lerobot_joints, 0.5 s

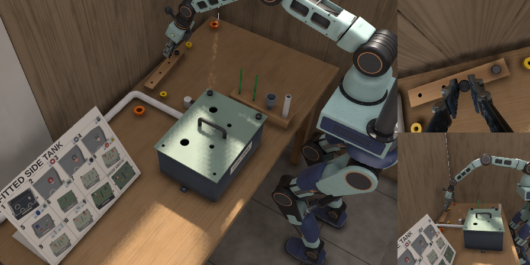R joints 2 71 8 55 -13 32 7, 797 17 108, 40 1 -92, 2 -100 0, 20. Torso joints 338. Base. Camera -113 1114 1324, 36 -52 -78, -82 -57 -1
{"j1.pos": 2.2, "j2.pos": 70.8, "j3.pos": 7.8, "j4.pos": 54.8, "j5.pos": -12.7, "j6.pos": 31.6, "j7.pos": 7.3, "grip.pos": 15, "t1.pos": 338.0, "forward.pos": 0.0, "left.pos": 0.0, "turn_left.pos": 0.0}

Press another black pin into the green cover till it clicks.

{"j1.pos": -1.1, "j2.pos": 53.4, "j3.pos": 9.1, "j4.pos": 81.6, "j5.pos": -16.4, "j6.pos": 22.9, "j7.pos": 11.6, "grip.pos": 0, "t1.pos": 338.1, "forward.pos": 0.0, "left.pos": 0.0, "turn_left.pos": 0.0}
